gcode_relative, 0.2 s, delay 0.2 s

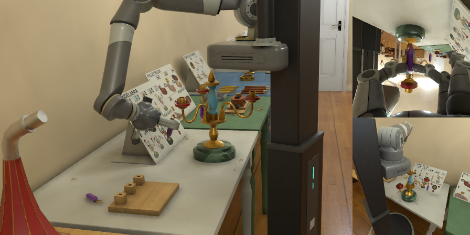R 290 202 971, -19 -88 -44, 98 -22 1, 10, tips 0 -19 158, 30 95 177, 0 14 160, -30 95 177. Base. Camera -650 1435 1374, 58 -78 -24, -81 -58 -5

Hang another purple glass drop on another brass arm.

G91 G1 X-2.4 Y-6.8 Z-3.4 A0.0 B0.0 C0.0 S0.1
